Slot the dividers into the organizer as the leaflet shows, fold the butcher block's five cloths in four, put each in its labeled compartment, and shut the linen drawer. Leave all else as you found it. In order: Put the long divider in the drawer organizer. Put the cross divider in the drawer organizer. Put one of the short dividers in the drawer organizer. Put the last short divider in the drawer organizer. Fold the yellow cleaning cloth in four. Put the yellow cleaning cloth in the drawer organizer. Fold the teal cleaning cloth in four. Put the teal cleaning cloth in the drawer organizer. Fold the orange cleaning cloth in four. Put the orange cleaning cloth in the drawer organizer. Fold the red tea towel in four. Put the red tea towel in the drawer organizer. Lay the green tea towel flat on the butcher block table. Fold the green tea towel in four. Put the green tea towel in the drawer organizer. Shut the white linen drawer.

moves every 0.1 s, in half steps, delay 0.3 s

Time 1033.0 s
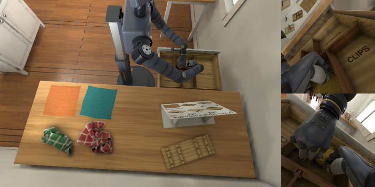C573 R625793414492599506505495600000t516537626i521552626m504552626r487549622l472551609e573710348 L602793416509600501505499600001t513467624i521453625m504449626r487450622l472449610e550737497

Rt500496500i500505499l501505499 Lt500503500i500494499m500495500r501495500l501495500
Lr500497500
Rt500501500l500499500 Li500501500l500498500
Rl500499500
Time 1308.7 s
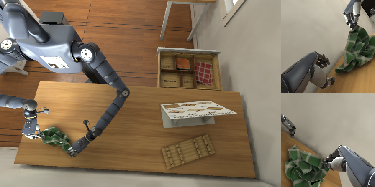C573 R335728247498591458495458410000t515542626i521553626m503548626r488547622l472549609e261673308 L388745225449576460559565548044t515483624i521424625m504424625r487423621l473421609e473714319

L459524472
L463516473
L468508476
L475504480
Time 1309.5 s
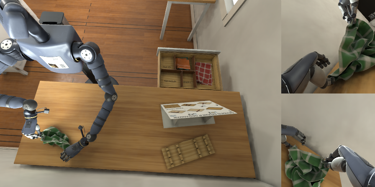C573 R335728247498591458495458410000t515542626i521553626m503548626r488547622l472549609e261673307 L373752216443571458557571543044t515483624i521424625m504424625r487423621l473421609e450726315

L495498497
hold
L500500500
hold
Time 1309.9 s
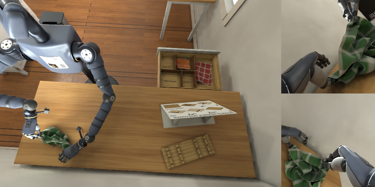C573 R335728247498591458495458410000t515542626i521553626m503548626r488547622l472549609e261673307 L371752214444571458557571543044t515483624i521424625m504424625r487423621l473421609e446726314

Lt500495500i500504500m500504500r500504500l500504500
L498500499t500494500i500505500m500505500r500505500l500505500
L497500498i500505500m500505500l500505500
L497500498t500496500i500505500m500505500r500505500l500505500
L498502499t500496500i500505500m500505500r500505500l500505500
Li500505500m500505500l500505500
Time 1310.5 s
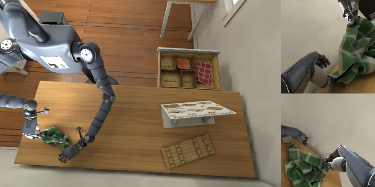C573 R335728247498591458495458410000t515542626i521553626m503548626r488547622l472549609e261673308 L371752214444571458557571543036t515478624i521427625m504428625r487427621l473425609e446726313

L500502500t500496500i500505500m500505500r500505500l500505500
L500502500t500496500i500505500m500505500r500504500l500505500
L500502500t500496500i500506500m500505500r500505500l500505500
Lt500496500i500506500m500505500r500505500l500505500
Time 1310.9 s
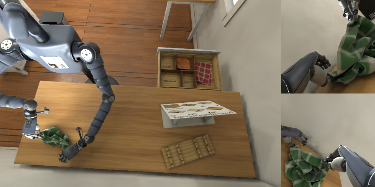C573 R335728247498591458495458410000t515542626i521553626m503548626r488547622l472549609e261673308 L370753214444571458557571543027t515474624i521433625m504433625r487432621l473430609e445726313

Lt500496500i500506500m500505500r500505500l500505500
Lt500496500i500506500m500505500r500505500l500505500
Lt500496500i500506500m500506500r500505500l500505500
Lt500496500i500506500m500506500r500505500l500505500
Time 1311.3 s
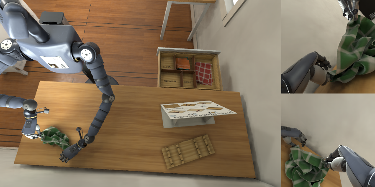C573 R335728247498591458495458410000t515542626i521553626m503548626r488547622l472549609e261673308 L370753214444571458557571543014t515469624i521440626m504440626r487439621l472437609e445726313

Lt500495500i500506499m500506500r500505500l500505500
Lt500495500i500507499m500506500r500505500l500505500
Lt500495500m500506500r500505500l500506500
Lt500494500r500505500l500505500
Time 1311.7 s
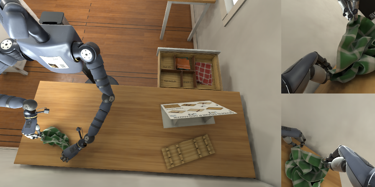C573 R335728247498591458495458410000t515542626i521553626m503548626r488547622l472549609e261673308 L370753214444571458557571543004t515465624i521446626m504446626r487444621l472443609e445726313

Lm500503499r500505500
Lt500491497i499505498m500503498
Lt501486495i499508497m500504497
Lt501483493i499510496m501505497
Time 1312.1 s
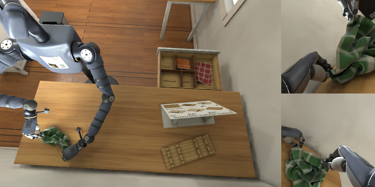C573 R335728247498591458495458410000t515542626i521553626m503548626r488547622l472549609e261673308 L370753214444571458557571543000t515464626i521449626m504451627r487450622l472449610e445726313

hold
Lt501483494
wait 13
R499494497 L502492501t501482494i498511496m500505498
R499490494 L501484503t501481493e517492497
R498486492 L502476504t501480493e522488496
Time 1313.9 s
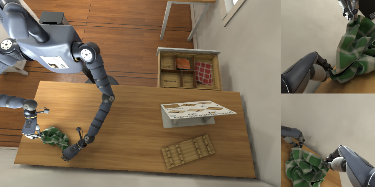C573 R335728247498591458495458410000t515542626i521553626m503548626r488547622l472549609e261673308 L370753214444571458557571543000t516462625i522449626m504453625r487454622l472451609e445726313

R499486490 L504470505e524486497
R499484490497498501500 L504464505500498500500e529484496
R498484489494496498500 L507462507500496500500i498511496e538482497
R497486491493494500500 L512462511500492500500e546476500
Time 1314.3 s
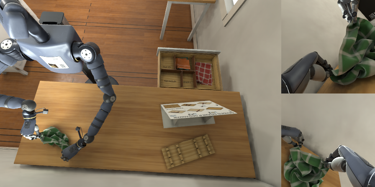C573 R335726246498591458495458410000t515542626i521553626m503548626r488547622l472549609e261672308 L371750214444571458557570543000t516463625i522450626m504453626r487454622l472451609e448724313

R497488491491492499500 L515462513500488500500e553466497
R496490492491492499500 L517464514498486499500e560450492
R496492492491492499500 L516468516499486502500e567420480
R498490492491492499500 L516470516499486502500e561392466
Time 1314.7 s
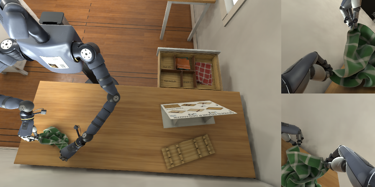C573 R335723243500589454499454411000t515542626i521553626m503548626r488547622l472549609e260670308 L373742216446571455555570545000t515462625i521450626m504453626r487454622l472451609e456720312

R496492492491492499500 L522476515500484500500e547390466
R496492492491492499500 L520474516500486500500e533408476
R496492492491492499500 L522476515503484499500
R496490492491492499500 L522472515501482498500
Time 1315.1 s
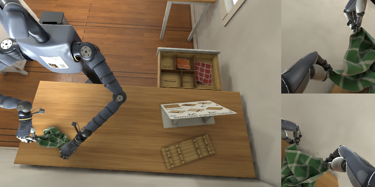C573 R334721241503586448503448415000t515542626i521553626m503548626r488547622l472549609e257670311 L376735219451570449549571550000t515462625i521450626m504453626r487454622l472451609e469704308

R496490492491492499500 L520472516500482500500
R497490491491492499500 L520472516500484500500
R497490491491492499500 L519470515500484500500
R497490491491492499500 L519470515501482498500
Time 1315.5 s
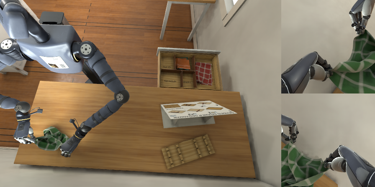C573 R333718239508581443509442419000t515542626i521553626m503548626r488547622l472549609e254671314 L382728222458570442541571557000t515462625i521450626m504453626r487454622l472451609e476685304

R497490491489492498500 L519472515501482498500
R496490492489492498500 L519470515500484500500
R496490492491492499500 L520470516500484500500
R498490492491492499500 L517472514500484500500
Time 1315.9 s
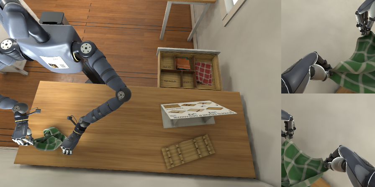C573 R333716237512577438513437424000t515542626i521552626m503548626r488547622l472549609e252672316 L387722225466571438534571562000t515462625i521449626m504453626r487454622l472451609e479679305

R497492493493494500500 L517478511500486500500
R496494495494494498500 L513482509500490500500
R496496495496496499500 L510486507500492500500
R498496496496496499500 L502488508500494500500e489464488
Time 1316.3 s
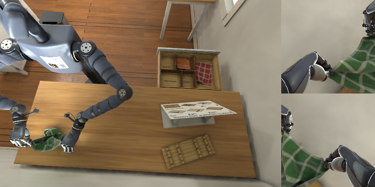C573 R332714235516573434516432429000t515542626i521552626m503548626r488547622l472549609e250673318 L391716228473571434526571565000t515462625i521449626m504453626r487454622l472451609e481675306

R499496497e498502503 L503488507500494500500e475418476
R499498497498498499500e500496500 L506490502500494500500e479422481
L506494499e488462492
hold
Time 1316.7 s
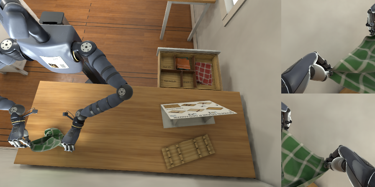C573 R332713234518571432518430431000t515542626i521552626m503548626r488547622l472549609e250673319 L392714229476571433523571567000t515462625i521449626m504453626r487454622l472451609e481672306

L502500501
R502498501
hold
hold
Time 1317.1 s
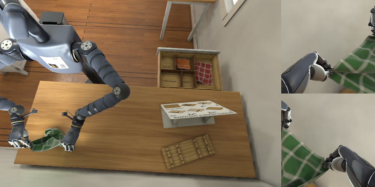C573 R332713234518571432518430431000t515542626i521552626m503548626r488547622l472549609e250673319 L393713229478571433522571567000t515462625i521449626m504453626r487454622l472451609e478662303

R499500502
L500500500
hold
hold
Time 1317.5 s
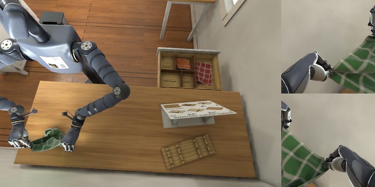C573 R332713234518571432518430431000t515542626i521552626m503548626r488547622l472549609e250673319 L393713230478571433522571567000t515462625i521449626m504453626r487454622l472451609e478662303

R500492500497500501500 L500492500498500499500
R498484499496500499500 L498484499497500501500
R499476497494500498500 L499476497494500501500
R498470496494500498500 L502470497493500503500e501488503
R499464494492500497500 L503462495492500504500
R497456493489500498500e499486502 L502456494491500503500
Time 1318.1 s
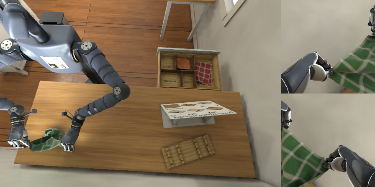C573 R332711234519570431518428433000t515542626i521552626m503548626r488547622l472549609e249672319 L393711229478570432522572566000t515462625i521449626m504453626r487454622l472451609e478661304

R497450493489502498500 L502450494489500502500
R498444492488502497500 L503446492488500504500
R498442492486500496500 L503442492487500505500
R497440491485500497500 L501440491487500505500
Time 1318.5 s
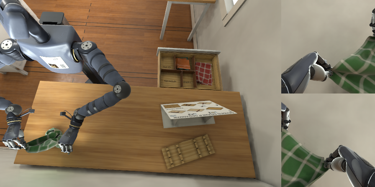C573 R331704232520565427517424437000t515542626i521552626m503548626r488547622l472549609e249671320 L393704228476566428520576562000t515462625i521449626m504453626r487454622l472451609e479659305

R497438491487500498500e497480501 L501438491486500503500
R497438491488500497500 L503438492486502503500
R497438491486502496500 L503438492487502505500
R497438491485502497500 L504438491487500505500
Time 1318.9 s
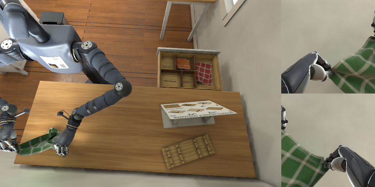C573 R331691230520558421514418444000t515542626i521552626m503548626r488547622l472549609e248669321 L393691226474558423518582555000t515462625i521449626m504453626r487454622l472451609e480656306

R499438490485500497500 L501438491485500504500e498480503
R498438489486500496500e501484498 L501438491485500504500e498480503
R497440491486502496500e502486497 L501438491487500505500
R497438491485502497500e501484498 L501438491487500505500
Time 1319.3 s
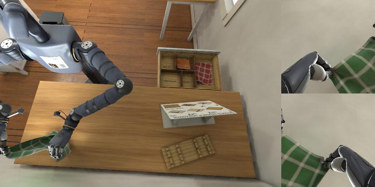C573 R330678228521549415512413452000t515542626i521552626m503548626r488547622l472549609e248666321 L394678224472549417515587546000t515462625i521449626m504453626r487454622l472451609e482654308

R498440492485500497500 L503440492487500505500
R498438492486500496500 L501440491487502505500
R497438491486500496500 L502438489485502504500
R497438491486502496500 L504438491486500503500
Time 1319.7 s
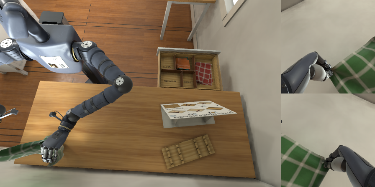C573 R330664226521540411509408462000t515542626i521552626m503548626r488547622l472549609e248662320 L394664222471539413512592537000t515462625i521449626m504453626r487454622l472451609e481650309

R497442491488502497500e507486493 L503442492488500504500
R498446492487500498500e506484494 L502446494489500505500
R498454492489500498500 L502454494489500505500
R497462493489500498500 L502462494491500503500
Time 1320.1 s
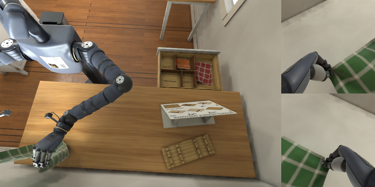C573 R329651223522530407507405471000t515542626i521552626m503547626r488547622l472549609e249661319 L395651220469529410510596528000t515462625i521449626m504453626r487454622l472451609e481648309

R499468494492500497500 L502468494492500502500
R498474496494500498500 L501472496493500503500
R499476497494500498500 L499478497494500501500
R499482497 L501482498
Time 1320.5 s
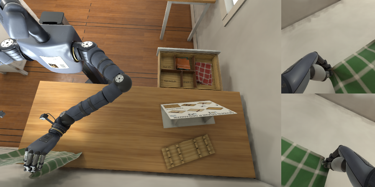C573 R329640221522522405505402479000t515542626i521552626m503547626r488547622l472549609e250658318 L395640218468522408507598521000t515462625i521449626m504453626r487454622l472451609e481647309

R500490500 L500488500497500501500
hold
hold
hold
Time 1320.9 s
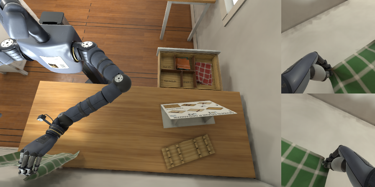C573 R328635220523518404504402482000t515542626i521552626m503547626r488547622l472549609e251658318 L395635217468518407506598517000t515462625i521449626m504453626r487454622l472451609e480646309

hold
R500500500
hold
hold
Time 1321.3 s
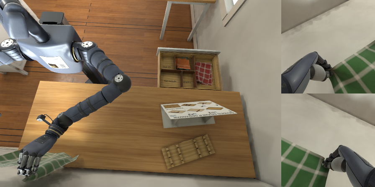C573 R328635221523518404504402482000t515542626i521552626m503547626r488547622l472549609e251658318 L395635217468517407506599516000t515462625i521449626m504453626r487454622l472451609e480646309

hold
hold
hold
hold
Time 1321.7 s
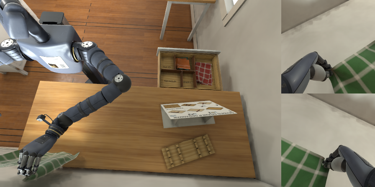C573 R328635221522518404504402482000t515542626i521552626m503547626r488547622l472549609e251658318 L395635217468517407506599516000t515462625i521449626m504453626r487454622l472451609e480646309

hold
hold
hold
hold
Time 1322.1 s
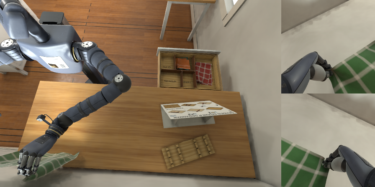C573 R328635221522518404504402482000t515542626i521552626m503547626r488547622l472549609e251658318 L395635217468517407506599516000t515462625i521449626m504453626r487454622l472451609e480646309

hold
hold
hold
hold
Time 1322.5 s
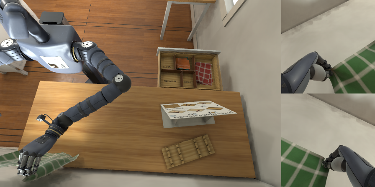C573 R329635221523518404504402482000t515542626i521552626m503547626r488547622l472549609e251658318 L395635217468517407506599516000t515462625i521449626m504453626r487454622l472451609e480646309

hold
hold
hold
hold
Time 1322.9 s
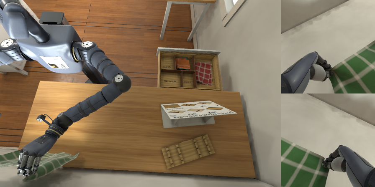C573 R329635221523518404504402482000t515542626i521552626m503547626r488547622l472549609e251658318 L395635217468517407506599516000t515462625i521449626m504453626r487454622l472451609e480646309

hold
hold
hold
hold
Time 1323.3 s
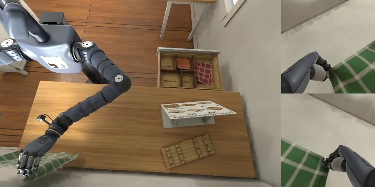C573 R329635221523518404504402482000t515542626i521552626m503547626r488547622l472549609e251658318 L395635217468517407506599516000t515462625i521449626m504453626r487454622l472451609e480646309

hold
hold
hold
hold
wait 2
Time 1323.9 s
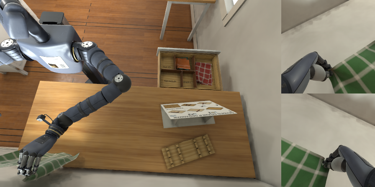C573 R328635221523518404504402482000t515542626i521552626m503547626r488547622l472549609e251658318 L395635217468517407506599516000t515462625i521449626m504453626r487454622l472451609e480646309

hold
R499500497 L501500498
L501500496 B498500500
R500500493 L499500494 B497500500
R500498493 L499498494 B496500500
R500498493 L501498491 B495500500
R501500488e506492494 L500500486 B493500500
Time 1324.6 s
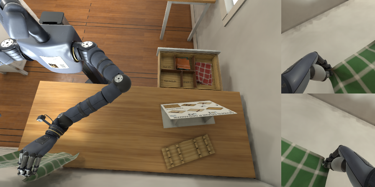C573 R328635220522518404504402482000t515542626i521552626m503547626r488547622l472549609e251658318 L395635217468517407506598516000t515462625i521449626m504453626r487454622l472451609e480646309

R500498486 L500500486 B492500500
R500496483 L501498484 B491500500
R498500482 L500500483e490494493 B490500500
R499500480 L499500480 B489500500
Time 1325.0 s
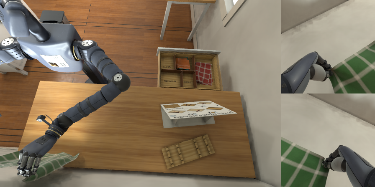C573 R329635220523518404504402482000t515542626i521552626m503547626r488547622l472549609e253657319 L395635217468517407506599516000t515462625i521449626m504453626r487454622l472451609e478646310

R498500477 L498498477 B488500500
R500498476 L500500476 B487500500
R501498474 L501500474 B486500500
R501498474 L499498473 B486500500
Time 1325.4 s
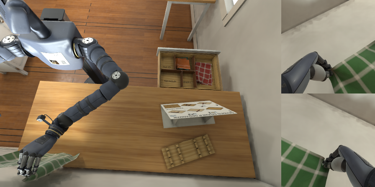C573 R328635220523518404504402482000t515542626i521552626m503547626r488547622l472549609e254657321 L395635217468517407506599516000t515462625i521449626m504453626r487454622l472451609e477646312

R499500473 L500498471 B485500500
R498500470 L498500470 B485500500
R498500467e518500483 L498500470 B484500500
R498500467e517500485 L500500468 B484500500
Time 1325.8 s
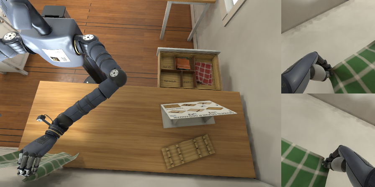C573 R329634220523518404504402482000t515542626i521552626m503547626r488547622l472549609e257658324 L395635217468517407506599516000t515462625i521449626m504453626r487454622l472451609e474646316

R500498468e517502485 L501500467 B483500500
R500498468e522500481 L500498468 B483500500
R500498468 L500498468 B483500500
R498500467 L499500466 B483500500
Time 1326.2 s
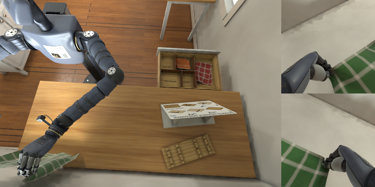C573 R328635220523518404504402482000t515542626i521552626m503547626r488547622l472549609e261659328 L395635216468517407506599516000t515462625i521449626m504453626r487454622l472451609e471648320

R499500466 L499498466 B482500500
R499500466 L499500466 B482500500
R500498468 L500498468e474502485 B483500500
R500498468 L500500468e473500487 B484500500
